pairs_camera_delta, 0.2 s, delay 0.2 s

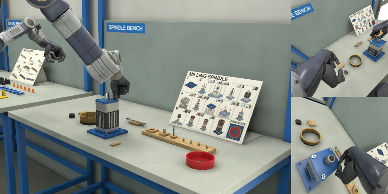R -133 16 1605, -2 98 22, 24 -21 95, 0, tips 17 36 106, 18 57 108, 7 43 66, -10 40 59, -21 40 53. L -461 -174 1781, 17 98 -7, -86 11 -50, 8, tips 18 -30 106, 18 -64 108, 6 -44 74, -10 -40 66, -21 -39 59. Base. Camera 1382, 1 -98 -22

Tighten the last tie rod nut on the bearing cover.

R: position x=-1 y=+1 z=-1 rotation rx=-0.5 ry=+22.5 rz=+4.4 thumb thumb_x=+0 thumb_y=-1 thumb_z=+0 index index_x=+0 index_y=+1 index_z=+0 middle middle_x=+0 middle_y=+0 middle_z=+0 ring ring_x=+0 ring_y=+0 ring_z=+0 little little_x=+0 little_y=+0 little_z=+0 | L: position x=+0 y=+0 z=+0 grip=+1 thumb thumb_x=+0 thumb_y=+0 thumb_z=+0 index index_x=-1 index_y=+0 index_z=+0 middle middle_x=+0 middle_y=+0 middle_z=+0 ring ring_x=+0 ring_y=+0 ring_z=-1 little little_x=+0 little_y=+0 little_z=+0 | base forward=+0 left=+0 turn_left=+0.0
